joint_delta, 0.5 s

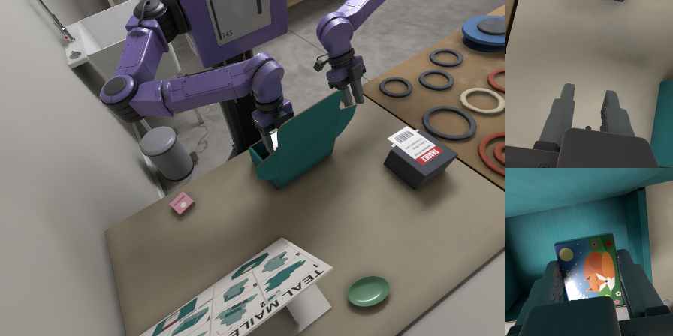R joints 80 38 96 108 -74 -106 97, 497 -93 112, 19 2 -98, 11 -99 0, 58. L joints 95 52 75 127 -96 -95 115, 488 173 109, 48 11 -87, 12 -99 -6, 30. Torso joints 778. Base. Camera 890 -285 653, -55 13 -83, 44 88 -15

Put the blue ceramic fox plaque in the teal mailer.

R419491480473387569462494 L499501500500498501500500 B500500500
